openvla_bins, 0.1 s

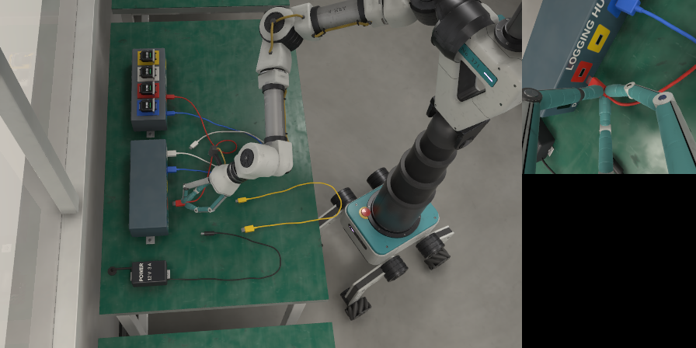R -200 78 1640, -66 39 65, 75 24 62, 6, tips 0 -15 197, 6 -3 201, -6 -2 200. Base. Camera 1544, 6 -45 -89

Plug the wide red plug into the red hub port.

127 128 128 128 124 132 31 128 128 128 128 128 128 128 128 128 128 128 128
